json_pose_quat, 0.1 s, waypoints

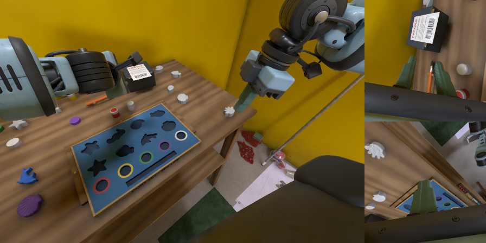R 420 -288 142, 8 24 -97, -95 32 0, 0. L 700 -28 137, 80 -24 -54, -57 -4 -82, 32. Base. Head -24 48. Camera 217 -33 405, 61 -27 -74, -41 -91 0
{"right": {"position": [0.420, -0.288, 0.142], "rotation": [0.106, -0.579, 0.805, 0.076], "gripper": 0.000}, "left": {"position": [0.700, -0.028, 0.137], "rotation": [0.246, -0.591, 0.650, -0.411], "gripper": 0.032}, "base": [0.000, 0.000, 0.000], "head": [-0.418, 0.837]}

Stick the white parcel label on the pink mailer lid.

{"right": {"position": [0.420, -0.287, 0.142]}, "left": {"position": [0.700, -0.027, 0.136]}, "base": [0.002, -0.008, -0.002], "head": [-0.411, 0.839]}
